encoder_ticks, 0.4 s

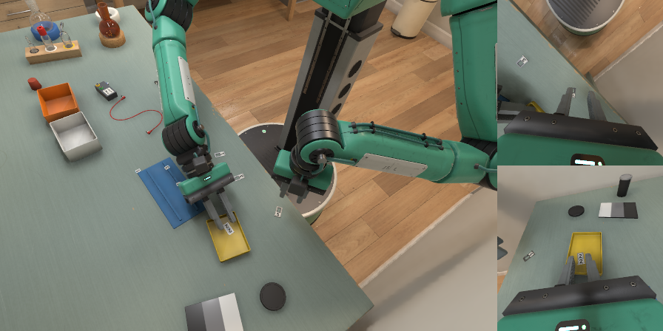R joints 44 3 -77 68 -102 32 -42, 552 234 18, 9 82 -57, 99 -11 0, 21. L joints 6 44 -27 122 43 -102 71, 405 292 56, -1 -1 -100, -49 87 0, 30. Torso joints 735. Camera 731 430 631, -43 -37 -82, -75 66 9
2549,2087,1177,2821,889,2411,1567,21,2119,2552,1743,3441,2543,893,2855,30,735

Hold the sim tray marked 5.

2566,2097,1176,2859,861,2424,1621,21,2119,2552,1743,3441,2543,893,2855,30,735
